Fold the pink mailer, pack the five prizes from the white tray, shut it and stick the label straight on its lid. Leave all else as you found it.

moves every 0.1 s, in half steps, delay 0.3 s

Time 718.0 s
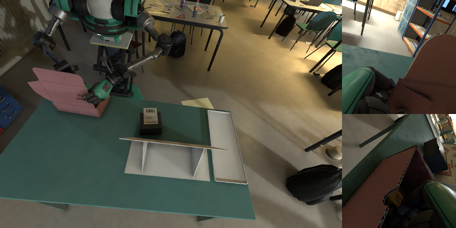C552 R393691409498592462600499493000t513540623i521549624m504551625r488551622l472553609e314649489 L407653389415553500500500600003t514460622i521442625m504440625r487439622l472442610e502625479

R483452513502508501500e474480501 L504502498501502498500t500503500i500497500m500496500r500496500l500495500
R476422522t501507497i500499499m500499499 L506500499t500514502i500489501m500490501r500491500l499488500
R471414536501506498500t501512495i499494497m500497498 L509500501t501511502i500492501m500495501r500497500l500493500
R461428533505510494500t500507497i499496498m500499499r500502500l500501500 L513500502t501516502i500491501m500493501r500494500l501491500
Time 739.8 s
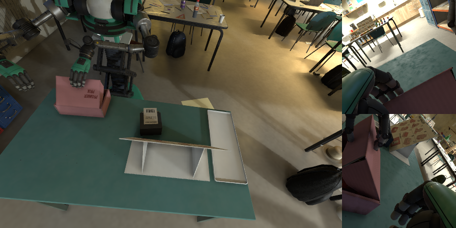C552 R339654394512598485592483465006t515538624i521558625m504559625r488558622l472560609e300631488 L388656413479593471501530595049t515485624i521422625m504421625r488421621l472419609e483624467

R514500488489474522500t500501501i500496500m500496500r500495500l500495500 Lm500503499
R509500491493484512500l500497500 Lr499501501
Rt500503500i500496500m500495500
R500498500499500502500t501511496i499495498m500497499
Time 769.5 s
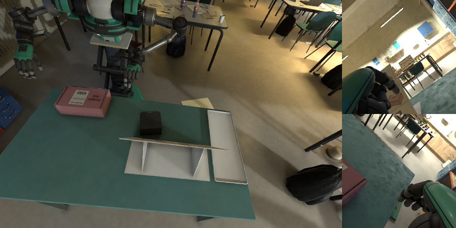C552 R336652420503598483515483403083t515498625i521596625m504596625r487596622l473596607e279628517 L455654415493571430507571570043t515493624i515414625m507456574r490460566l479461560e526611514

hold
hold
hold
hold
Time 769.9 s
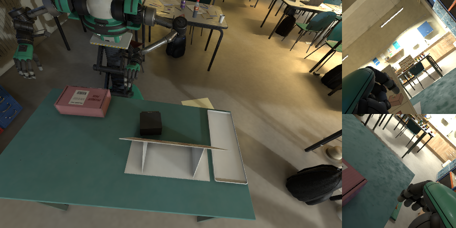C552 R336652420503598483515483403083t515498625i521596625m504596625r487596622l473596607e279628517 L454654416493571430507571570043t515493624i515414625m507456574r490460566l479461560e526611514

hold
hold
hold
hold
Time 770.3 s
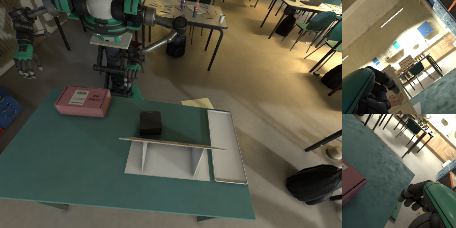C552 R336652420503598483515483403083t515498625i521596625m504596625r487596622l473596607e279628517 L455654415493571430507571570043t515493624i515414625m507456574r490460566l479461560e526611514

hold
hold
hold
hold
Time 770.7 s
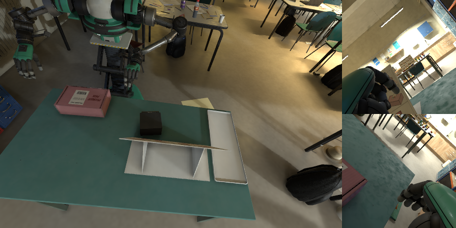C552 R336652420503598483515483403083t515498625i521596625m504596625r487596622l473596607e279628517 L455654415493571430507571570043t515493624i515414625m507456574r490460566l479461560e526611514

done
